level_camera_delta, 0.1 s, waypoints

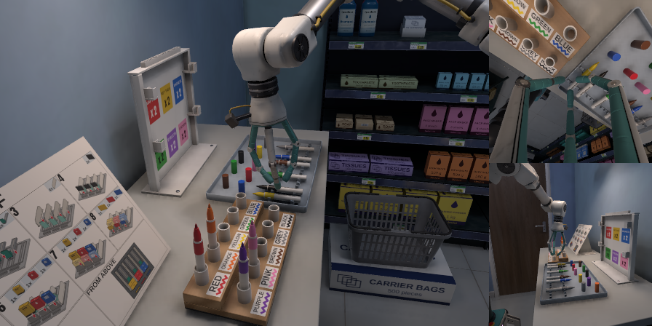R 64 405 686, 15 99 -3, 9 1 100, 26, tips 0 -20 199, 17 9 199, -16 9 199. Base. Camera 487, -1 46 89, 100 3 0

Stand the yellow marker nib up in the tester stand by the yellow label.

R509508524512516484499t500500500i500500500m501500500 B500500500
